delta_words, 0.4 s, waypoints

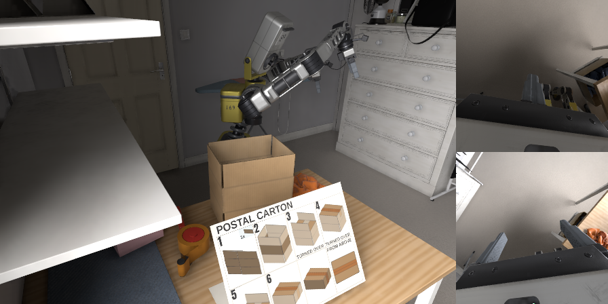R 591 286 1410, 41 91 -9, -21 0 -98, 110. L 524 447 1704, 25 97 -7, -27 0 -96, 0. Base. Camera 1495, -1 44 90, 100 2 0

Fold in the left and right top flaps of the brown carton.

R right 0 L right 0 tipaway 0 B500500355
